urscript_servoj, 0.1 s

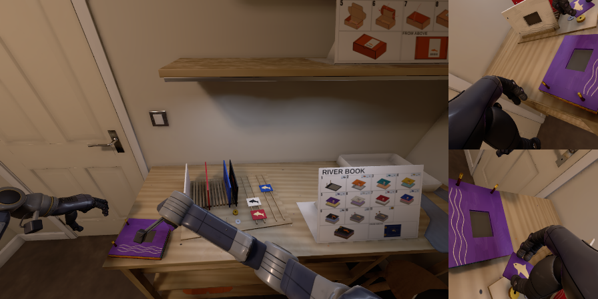R joints -18 43 -43 81 10 -81 22, 474 149 103, 6 -9 -99, 79 62 0, 30, tips 15 26 124, 23 69 125, 7 72 126, -10 42 56, -22 41 50. L joints 72 62 -63 67 85 -81 -59, 504 438 117, 0 -1 -100, -72 69 -1, 63, tips 15 -8 124, 23 -86 126, 7 -86 125, -10 -40 66, -21 -39 59. Torso joints 606. Base. Camera 121 -7 665, 82 -9 -57, -11 -99 0
servoj([-0.3083, 0.7560, -0.7429, 1.4213, 0.1753, -1.4189, 0.3758]) # right
rq_move(177) # right
set_thumb([0.015, 0.026, 0.124]) # right
set_index([0.023, 0.069, 0.125]) # right
set_middle([0.007, 0.072, 0.126]) # right
set_ring([-0.010, 0.042, 0.056]) # right
set_little([-0.022, 0.041, 0.050]) # right
servoj([1.2610, 1.0825, -1.0998, 1.1716, 1.4840, -1.4122, -1.0237]) # left
rq_move(87) # left
set_thumb([0.015, -0.008, 0.124]) # left
set_index([0.023, -0.086, 0.126]) # left
set_middle([0.007, -0.086, 0.125]) # left
set_ring([-0.010, -0.040, 0.066]) # left
set_little([-0.021, -0.039, 0.059]) # left
set_torso([0.606])
set_base([0.000, 0.000, 0.0000])

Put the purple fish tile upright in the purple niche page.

servoj([-0.4271, 0.8161, -0.7235, 1.3107, 0.0830, -1.4549, 0.5801]) # right
rq_move(215) # right
set_thumb([0.016, 0.033, 0.123]) # right
set_index([0.023, 0.067, 0.125]) # right
set_middle([0.006, 0.067, 0.124]) # right
set_ring([-0.011, 0.042, 0.057]) # right
rq_move(86) # left
set_middle([0.007, -0.086, 0.126]) # left
set_base([0.000, 0.000, 0.0002])
